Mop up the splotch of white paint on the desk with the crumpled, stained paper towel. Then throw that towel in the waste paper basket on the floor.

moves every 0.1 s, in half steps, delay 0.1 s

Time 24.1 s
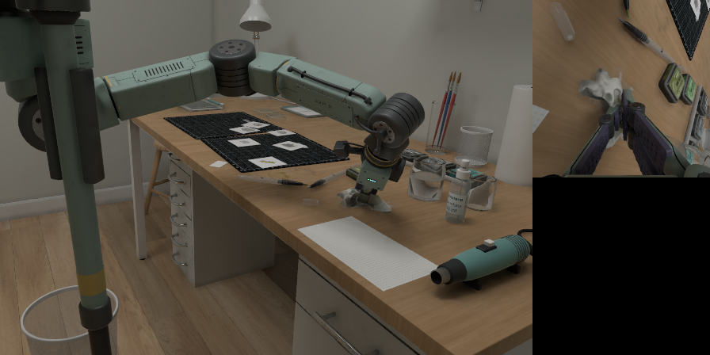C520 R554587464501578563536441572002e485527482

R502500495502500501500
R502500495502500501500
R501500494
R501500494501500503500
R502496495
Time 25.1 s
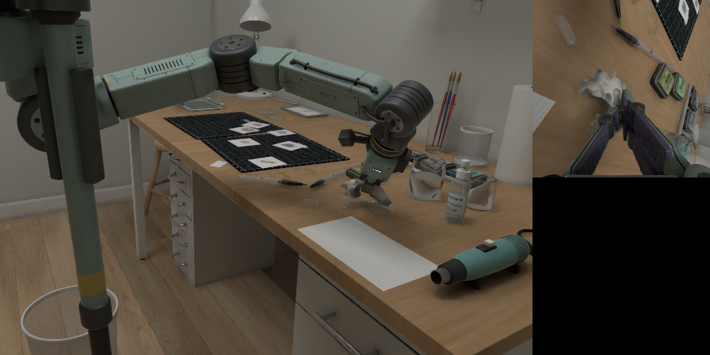C520 R555576462500576565537440571002e484522479

R500448500
R500472500
R500490500
R500500500
hold
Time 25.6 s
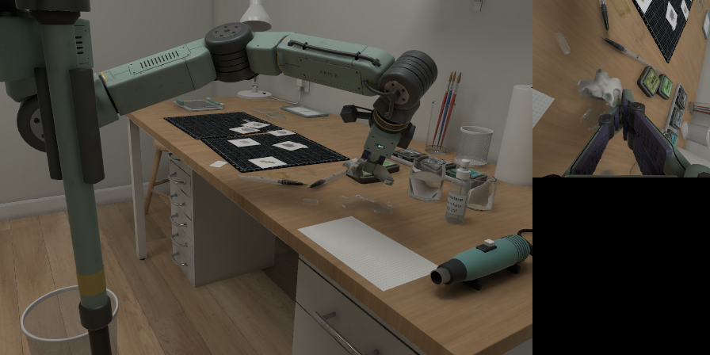C520 R555569462500577564538440571002e483518478

hold
hold
hold
hold
hold
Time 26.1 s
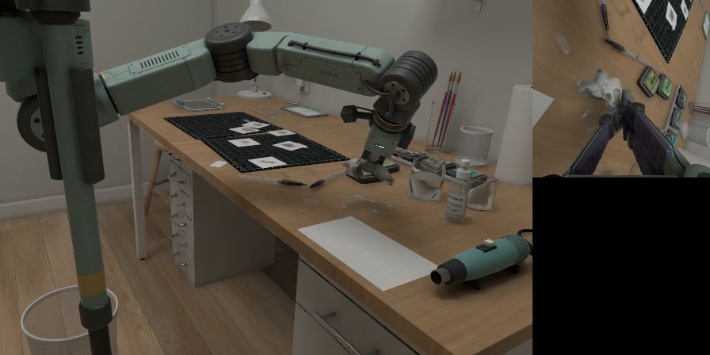C520 R555569462500576564538440571002e483518478

R505504498494502495500
R510510493487504490500
R515516491481506483500
R519520487479508479500
R521522488475510478500
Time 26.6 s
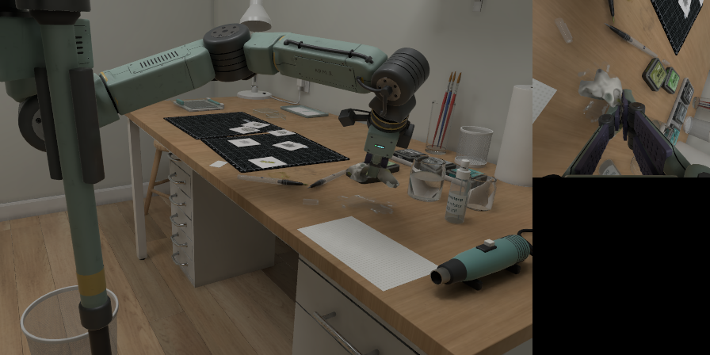C520 R558572460511583555534445576002e481519484

R520522485473510477500
R520520485473510477500e478508549
R522520486476510476500
R521520488475510478500
R518522489475510478500
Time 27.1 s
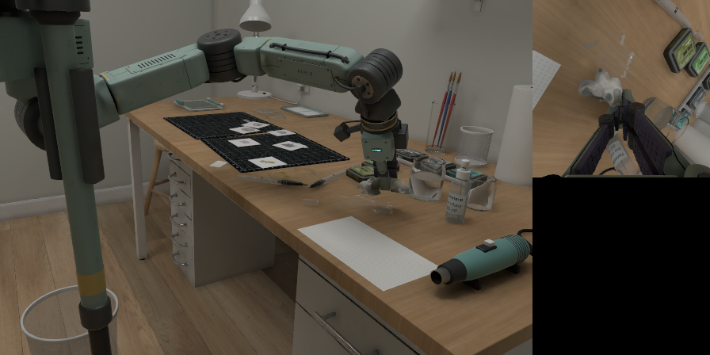C520 R563578456533588533532456584002e476523497

R513518491477508479500
R510518492480508482500
R510520493486506487500
R506528496492502494500
R503530497495502496500e495514511
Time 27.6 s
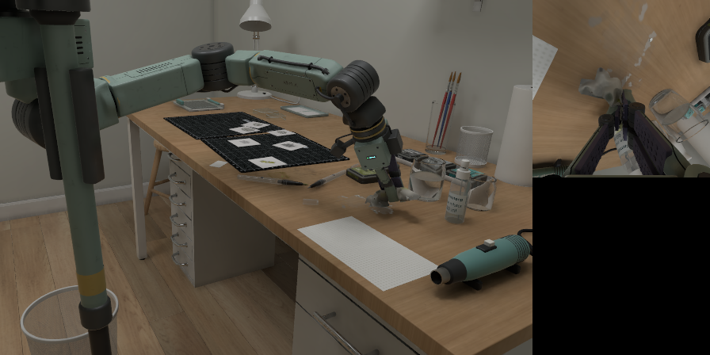C520 R566584454546587518531466589002e472529505

R503528499495502496500e496512509
R500516500496500498500
hold
hold
hold
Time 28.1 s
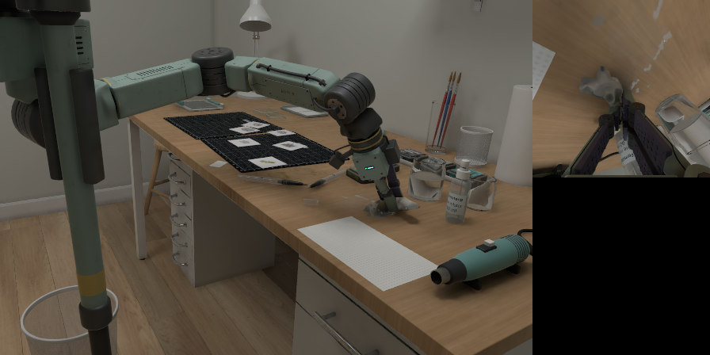C520 R566587454547587516531467589002e472531507

R500502500
hold
hold
hold
R506500501
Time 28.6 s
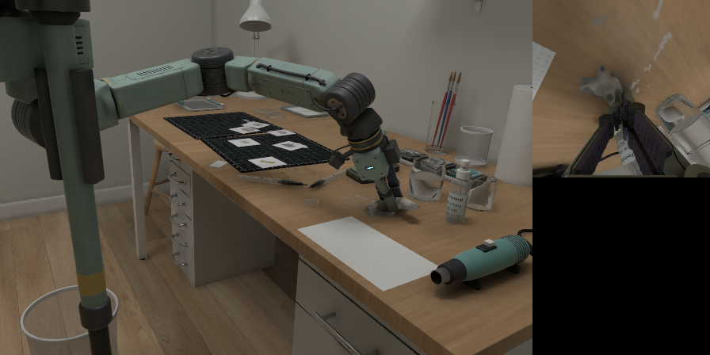C520 R566587454547587516531467589002e472531507

R511500500498500499500
R514502502
R514500502499500497500
R515500500
R515500500498502499500
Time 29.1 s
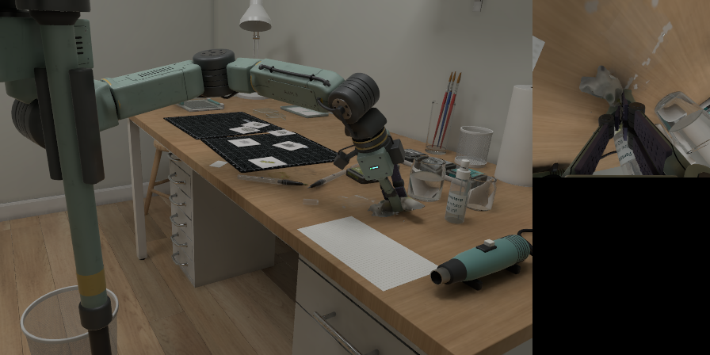C520 R570587454548586515530467589002e473532505

R515500500498502499500
R514500502
R512500503499500497500
R509500509497500497500
R506500511
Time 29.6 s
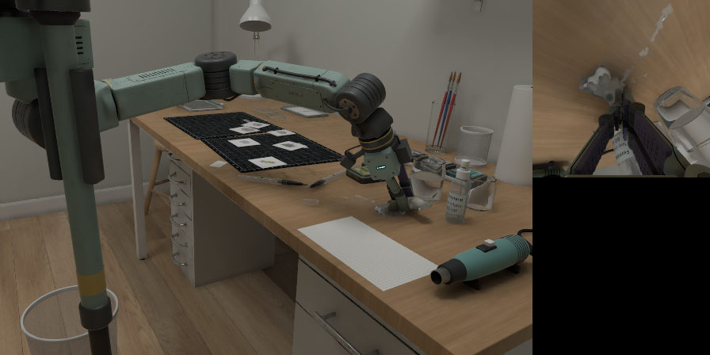C520 R573587456549586513531469590002e473533505

R505500513
R502500514498500499500
R502500516
R501500513
R501500512499500497500e491496509
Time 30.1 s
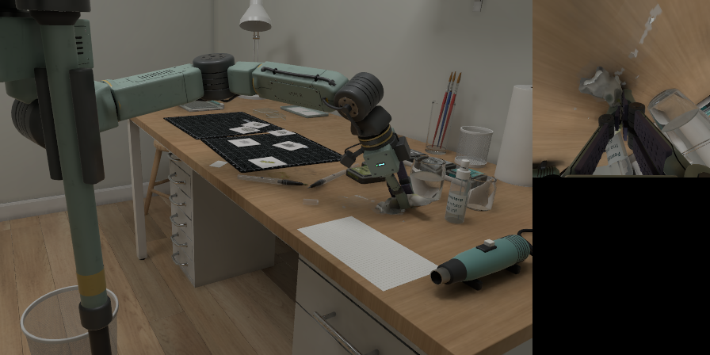C520 R573587459550586512531469590002e472534507

R499500513
R498500514498500499500
R496500514498502499500
R495500515
R492500514498500499500
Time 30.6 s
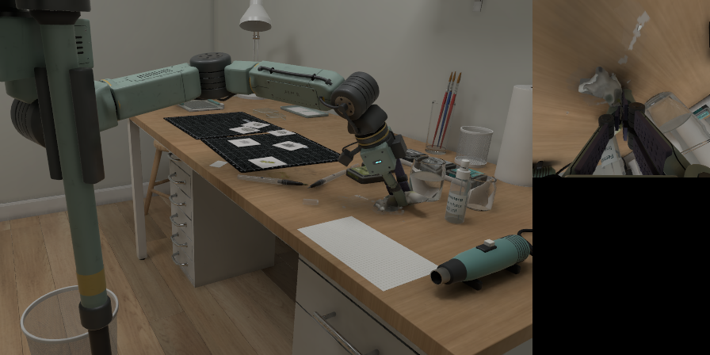C520 R573586462551585511531470590002e469534510

R492500512498500499500
R491500511498500499500
R492500512498500499500
R491500511498500499500
R492500514
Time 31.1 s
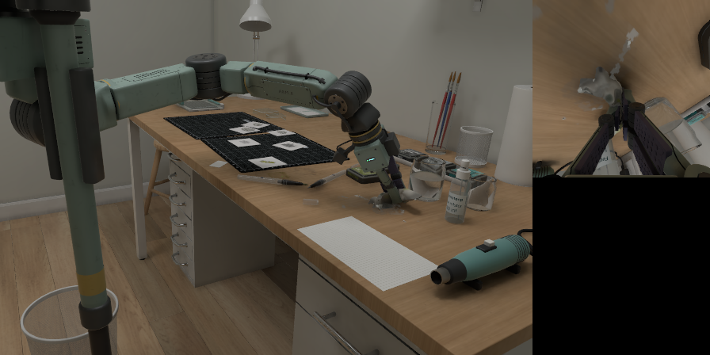C520 R570586465552585510530471591002e466535514

R491500511499502497500
R492500512
R490500513498500499500
R490500513498500499500e485498513
R491500511498500499500e483496514
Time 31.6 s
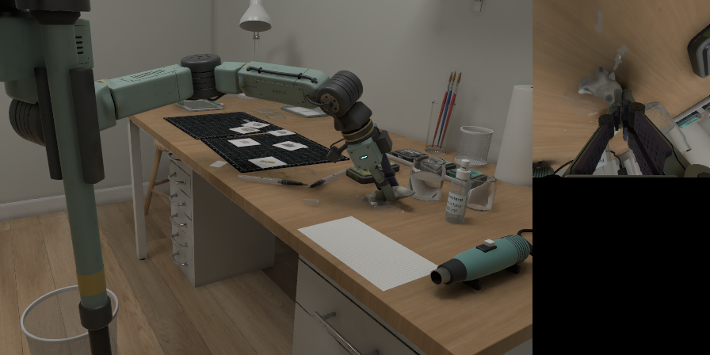C520 R568586468553584508531472591002e463535517

R491500511498500499500e486498511
R490500508498500499500e485504513
R490500508498500499500e485504513
R490500508498500499500e486500511
R490500508498500499500e486500511
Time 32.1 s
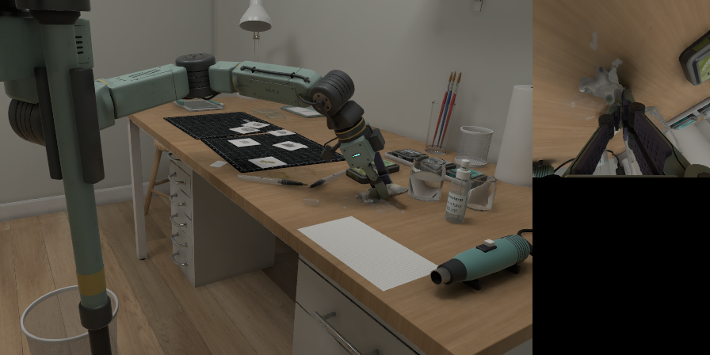C520 R565586471554584507530473591002e459535520

R489500510498500499500e486502511
R491500511e483500512
R490500508498502499500
R490500508498502499500
R488500508
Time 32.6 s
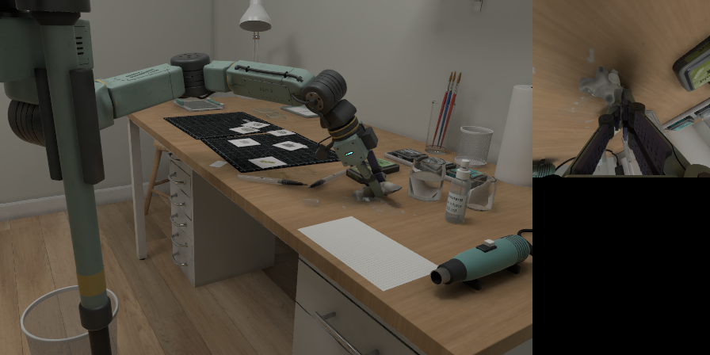C520 R563586473555583505531474592002e455536523

R489500506498500499500
R488500503497500497500
R488500503
R488500501
R487500499
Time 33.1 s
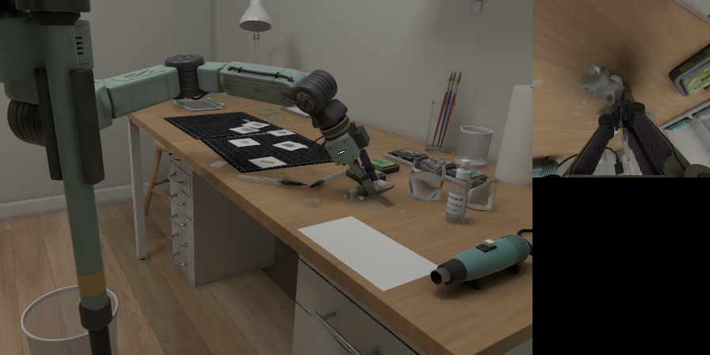C520 R559586474557582504531475592002e452536526

R487500499498500499500
R487500499
R487500499498502499500
R487500499498502499500
R487500499
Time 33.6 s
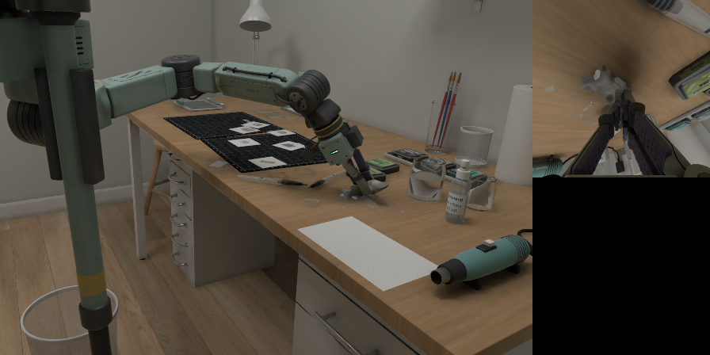C520 R556586474558582502531476592002e449537528

R489498500498500499500
R492486499
R496468500498500499500e493480501
R498444499e495466498
R500428500e495462496
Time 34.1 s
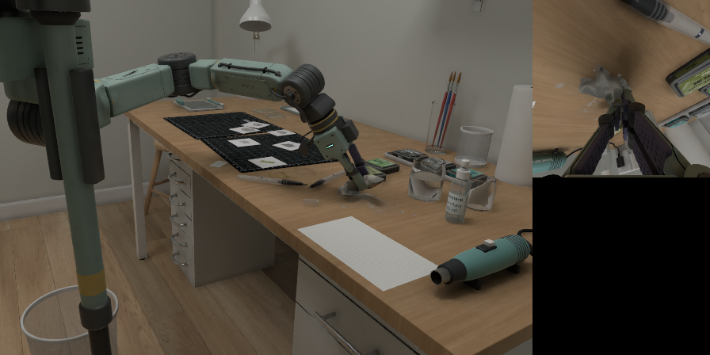C520 R554580474558581501531477592002e447534528

R500430500e499466493
R500448500
R500472500
hold
R502500501
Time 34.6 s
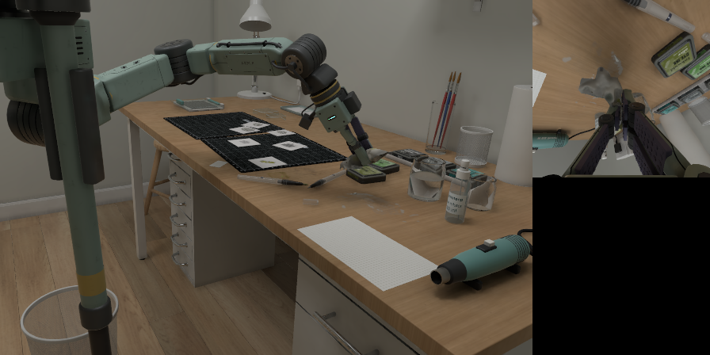C520 R554569474558581501531477592002e447528527

hold
R500500500
R496500500
R478498510499496502500
R458494520498492505500
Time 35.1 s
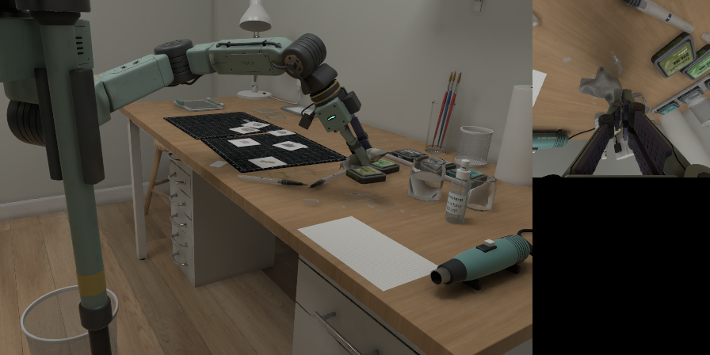C520 R553569475558582502530477593002e446528528

R432490533498488510500e448484523
R414490540497486512500e433482527
R402490546497484512500e422482526
R397490548496482514500e419486525
R397488548496482514500e416488521
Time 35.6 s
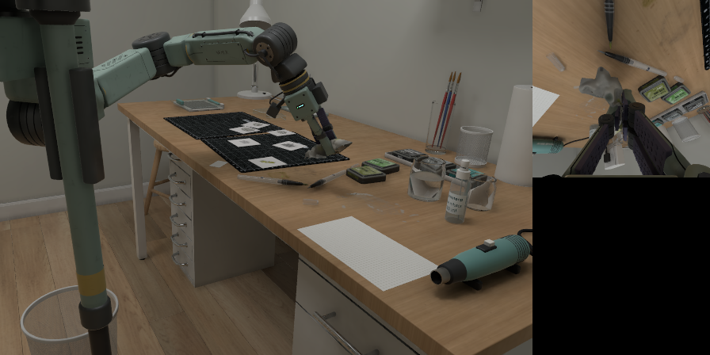C520 R531566485550587506520482596002e429525534

R394488549496482514500e413490518
R394488549495484515500e410492514
R395488547495484515500e410494510
R393488548495482515500e408494504
R394488549496482514500e408500500
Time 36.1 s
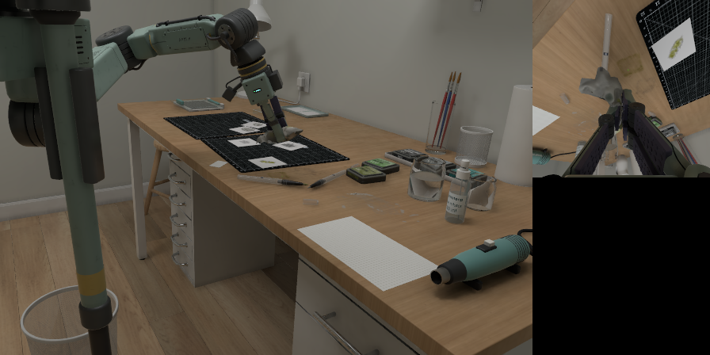C520 R504563497538592510507487599002e405523538

R393490548495482515500e406500495
R393492546495482515500e407502491
R390494544495482515500e405504486
R393496542496482514500e405508481
R390502538495482515500
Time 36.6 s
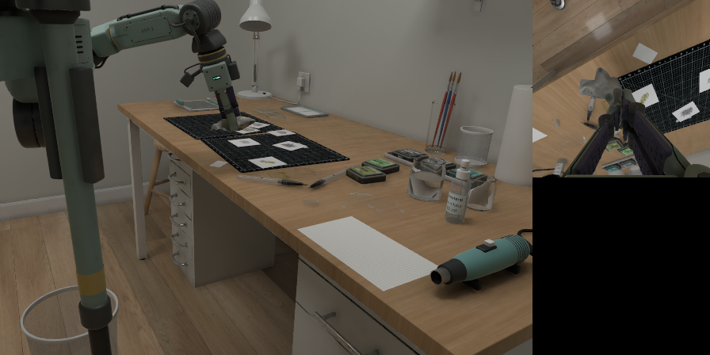C520 R474561510525596512491490599002e380525535

R391504536495482515500
R388508533496482514500
R387510530495482511500e400518455
R388514528495484511500e388500436
R387516526494484508500e390500424
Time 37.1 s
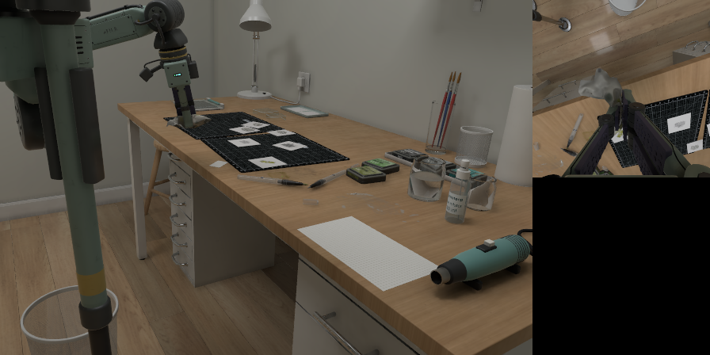C520 R448563518515598511478493597002e354529525

R389520522495484506500e400520424
R390522520493484506500e404510411
R389528518493484506500e410510402
R391528512495484506500e419508397
R389532511495484506500e428510393
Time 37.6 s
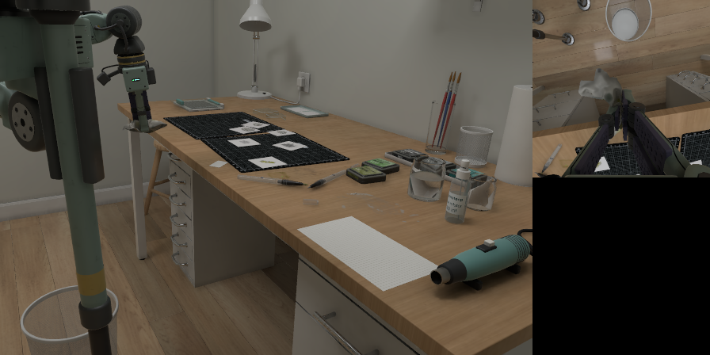C520 R417570523509599507463497593002e329533501

R392534510495484506500e441518398
R393536509495484506500e449512395
R395540509495484506500e462502399
R400548507495482506500e471510410
R405558507495482506500e476530423
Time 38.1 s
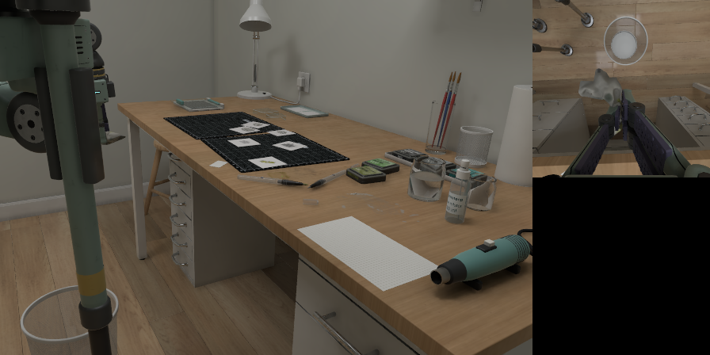C520 R392579525504600503451499587002e316536474

R412568504495484506500e481540434
R420578503495486506500e486544443
R434590501e489550447
R447596500
R459606499
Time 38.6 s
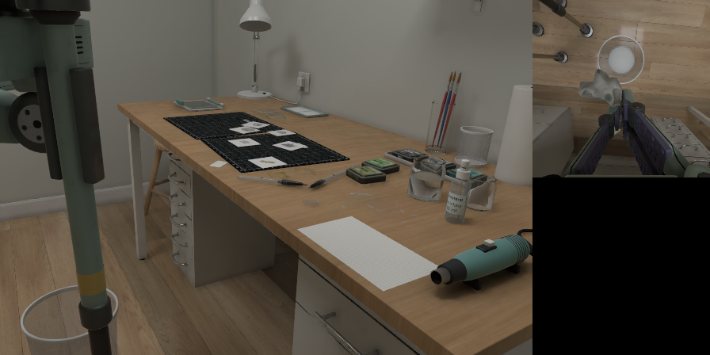C520 R373601526501600500443501582002e312549459

R470608498e499552464
R481610494
R488612492
R492612494
R492612494e513568482
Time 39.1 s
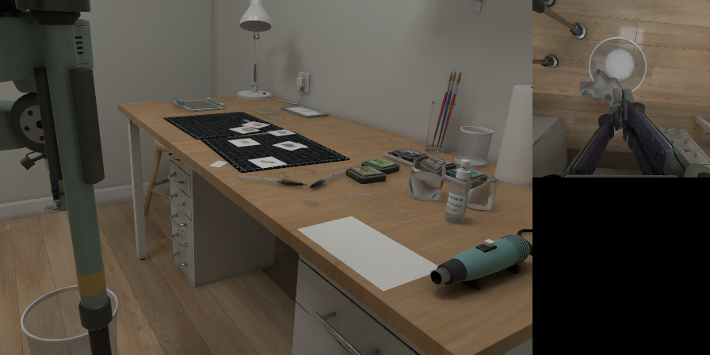C520 R367630525500600500443501582002e313564452

R493612492
R494610493
R493612492
R492610494
R493606492
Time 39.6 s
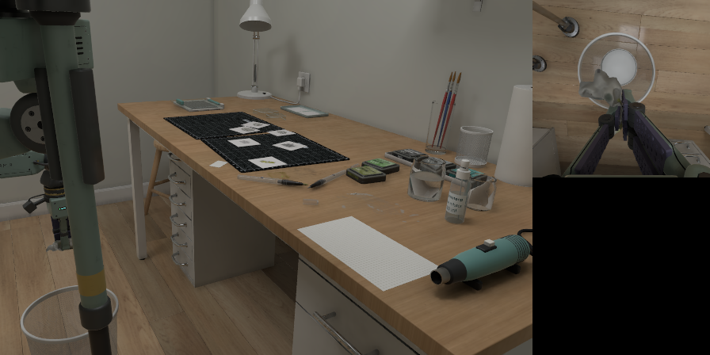C520 R365662523500600500443500582002e317578449

R493598492
R494578495
R495556496
R499528497
hold
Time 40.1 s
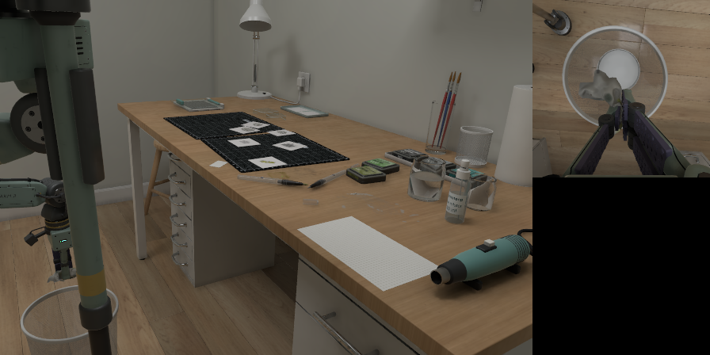C520 R364677521500600500443500582002e320586448

R500500500500498500500
hold
hold
R502498501500500500540
R502498501500500500540
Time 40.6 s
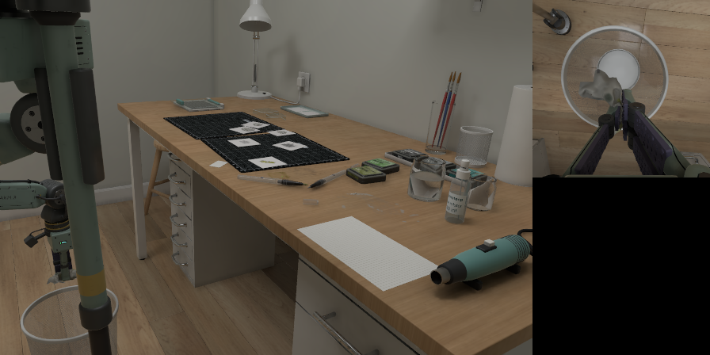C520 R364677521500600500443500582006e320586448

R500500500500500500540
R500500500500500500536
hold
hold
hold
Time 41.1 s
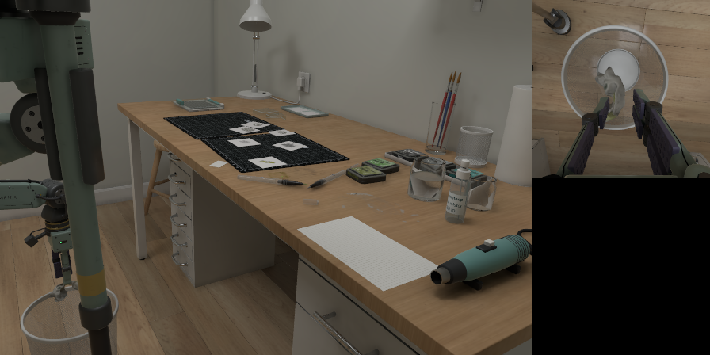C520 R364677521500600500443500582044e320586448

hold
R500496500500500500506
R500480500
R500456500500500500515
R497430501
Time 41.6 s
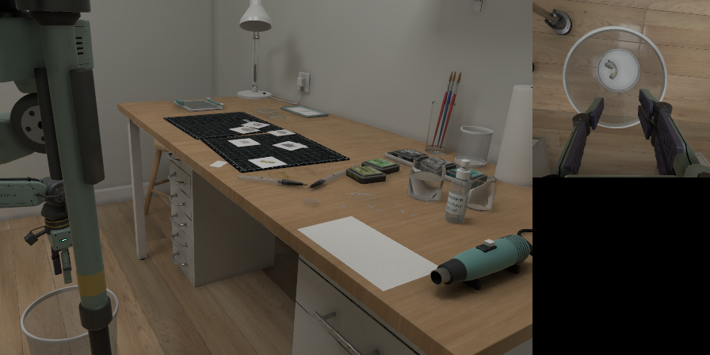C520 R364673521500600500443500582054e319584448

R497412501500500500520
R500404500
R500408500500500500510
R500426500
R500448500
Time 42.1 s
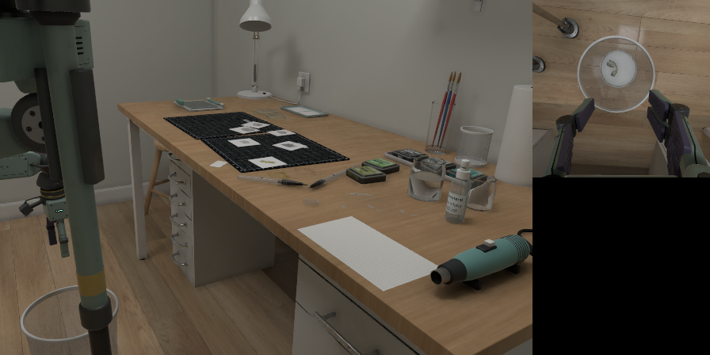C520 R364650521500600501443499582079e316574446

R500474500
hold
R500500500
R500500500
hold
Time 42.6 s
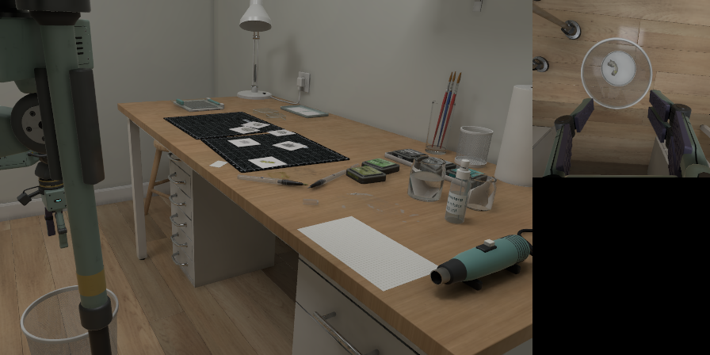C520 R364647521500600500443500582080e315572446

hold
hold
hold
hold
hold
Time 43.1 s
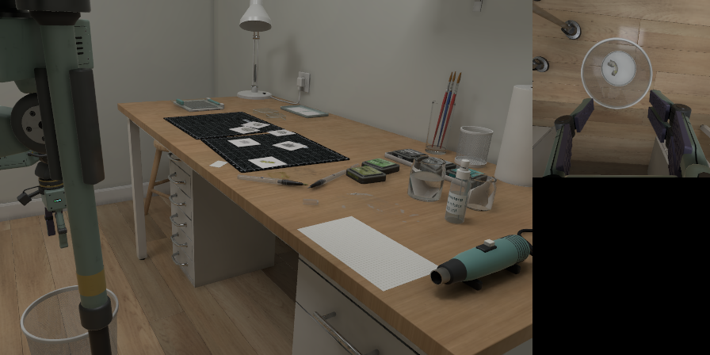C520 R364647521500600500443500582080e315572446

hold
hold
hold
hold
hold
